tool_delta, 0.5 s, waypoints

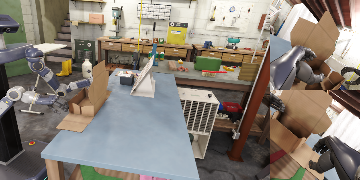R -373 512 862, 52 85 12, 84 -53 11, 34, tips 15 25 124, 21 73 125, 4 76 125, -12 78 122, -27 80 109. L -262 482 1140, -23 14 -96, -88 39 26, 57, tips 20 -14 125, 21 -86 126, 4 -86 125, -12 -88 122, -22 -92 108. Base. Camera 575, 3 38 92, 100 -7 0

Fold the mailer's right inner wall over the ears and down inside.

R489471555470506487511t500492501i500505500m500500500r500500500l500499500 L493503502499501498505t495505500i500501500m500501500r499502500l494503501 B500500500
